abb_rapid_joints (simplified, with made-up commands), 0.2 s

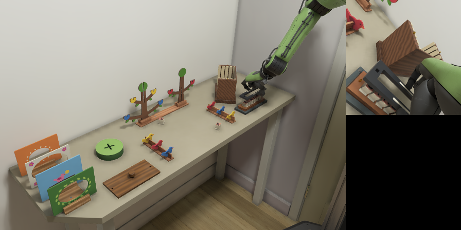R joints -57 56 92 -53 111, 65 -584 66, -27 -10 -96, 31 -95 1, 24, tips 16 20 106, 16 74 108, 7 44 64, -10 43 57. Torso joints 864. Base. Camera 1007 491 818, -37 -76 -54, -90 43 2
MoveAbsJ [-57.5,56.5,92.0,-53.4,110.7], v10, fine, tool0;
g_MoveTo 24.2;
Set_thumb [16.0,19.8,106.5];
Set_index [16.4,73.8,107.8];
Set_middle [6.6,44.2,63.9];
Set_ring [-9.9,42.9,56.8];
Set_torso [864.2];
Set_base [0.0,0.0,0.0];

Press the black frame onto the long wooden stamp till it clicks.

MoveAbsJ [-57.9,56.9,92.3,-53.4,111.3], v40, fine, tool0;
g_MoveTo 9.7;
Set_thumb [15.7,22.7,105.5];
Set_index [17.4,69.2,106.7];
Set_middle [6.6,44.4,63.3];
Set_ring [-9.8,42.9,56.9];
Set_torso [857.3];
Set_base [0.2,0.0,0.0];
